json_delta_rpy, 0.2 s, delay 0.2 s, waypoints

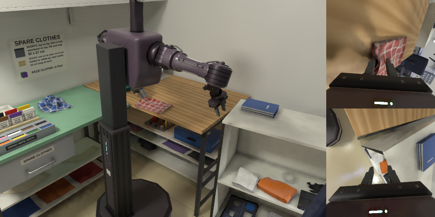R 411 -319 971, 42 0 -91, 91 1 42, 40. L 357 376 831, 17 -71 -68, 16 -66 73, 30. Base. Camera -737 -1204 1661, 57 70 -43, 78 -62 2

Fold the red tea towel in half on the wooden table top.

{"right": {"position": {"x": 0.2, "y": -0.5, "z": -0.2}, "rotation": {"roll": 0.1, "pitch": 0.0, "yaw": 0.0}, "grip": 0.35}, "left": {"position": {"x": -5.5, "y": 17.2, "z": 0.0}, "rotation": {"roll": 0.7, "pitch": 0.0, "yaw": 0.0}}, "base": {"forward": 0.6, "left": 0.5, "turn_left": 0.0}}
